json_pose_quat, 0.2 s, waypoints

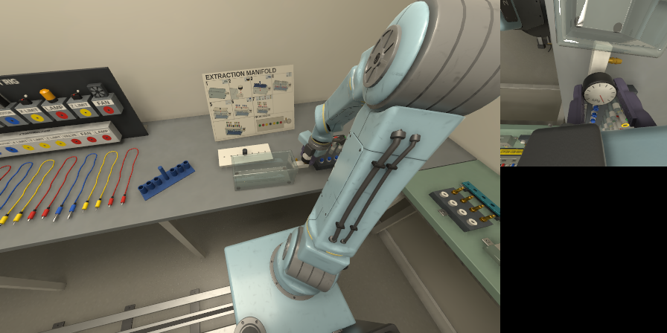R 358 -164 108, 0 0 -100, 98 21 0, 41. Base. Head -15 52. Camera 13 165 608, 60 -16 -79, -26 -97 0
{"arm": {"position": [0.358, -0.164, 0.108], "rotation": [0.000, 0.628, 0.778, 0.001], "gripper": 0.041}, "base": [0.000, 0.000, 0.000], "head": [-0.262, 0.906]}

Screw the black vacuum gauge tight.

{"arm": {"position": [0.359, -0.160, 0.108], "rotation": [0.000, 0.714, 0.700, 0.001], "gripper": 0.037}}
